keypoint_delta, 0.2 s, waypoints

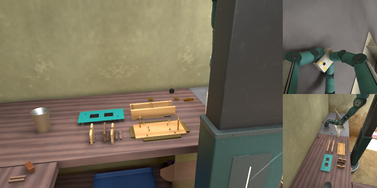R 559 505 1234, 71 69 14, 51 -36 -78, 19, tips 0 -23 152, 7 4 147, -20 11 152. Base. Camera 534, -1 39 92, 100 3 0

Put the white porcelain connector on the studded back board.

R500486500508495488493506512t500510496i500500500m513492494 B500500500
